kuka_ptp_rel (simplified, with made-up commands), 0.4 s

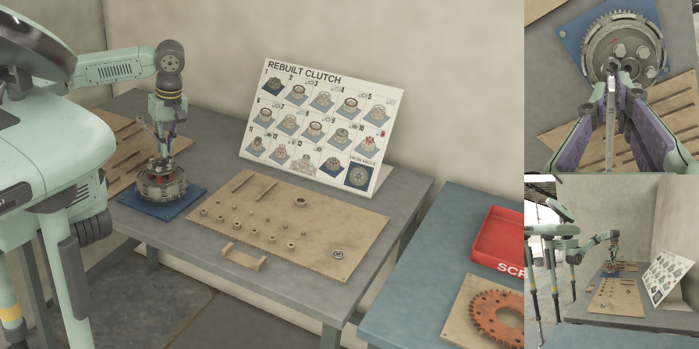R joints -79 114 66 117 60 104 64, 577 101 132, -5 10 -99, -94 33 8, 10. Torso joints 584. Base. Camera -301 -855 856, 68 50 -53, 61 -79 3

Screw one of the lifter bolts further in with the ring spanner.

PTP_REL {A1 -2.87, A2 -1.09, A3 -1.26, A4 1.33, A5 -5.28, A6 -0.36, A7 -49.20}
GRIP(0.0)
